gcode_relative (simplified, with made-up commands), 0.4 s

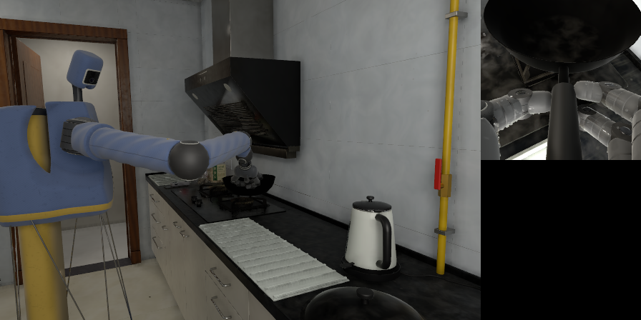R 809 -147 173, 32 68 -66, 91 -42 1, 9, tips 0 -18 158, 15 23 161, -15 3 159. Base. Camera 189 -1662 496, 36 93 -12, 93 -36 -2

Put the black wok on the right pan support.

G91 G1 X-18.1 Y47.3 Z0.6 A0.3 B0.2 C-2.5 S0.0
